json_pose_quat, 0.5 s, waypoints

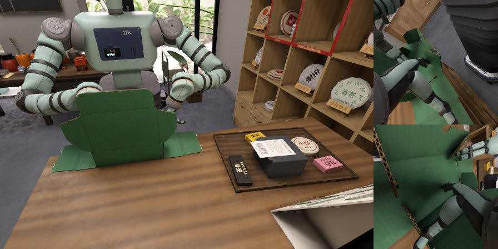R 460 -69 891, 41 -33 -85, -12 90 -41, 81, tips 13 -31 89, 18 111 90, 4 111 90. L 369 142 892, 1 17 -98, 1 98 17, 81, tips 13 31 89, 17 -110 89, 3 -111 90. Base. Camera 1007 64 1336, -81 20 -55, 24 97 0
{"right": {"position": [0.460, -0.069, 0.891], "rotation": [0.196, -0.104, 0.956, -0.193], "gripper": 0.081, "thumb": [0.013, -0.031, 0.089], "index": [0.018, 0.111, 0.090], "middle": [0.004, 0.111, 0.090]}, "left": {"position": [0.369, 0.142, 0.892], "rotation": [0.003, 0.005, 0.996, 0.088], "gripper": 0.081, "thumb": [0.013, 0.031, 0.089], "index": [0.017, -0.110, 0.089], "middle": [0.003, -0.111, 0.090]}, "base": [0.000, 0.000, 0.000]}

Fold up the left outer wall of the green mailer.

{"right": {"position": [0.463, -0.070, 0.878], "rotation": [0.194, -0.106, 0.954, -0.205], "thumb": [0.015, -0.028, 0.092], "index": [0.025, 0.114, 0.088]}, "left": {"position": [0.391, 0.242, 0.896], "rotation": [0.002, -0.039, 0.998, 0.040], "index": [0.018, -0.110, 0.089], "middle": [0.003, -0.111, 0.091]}}
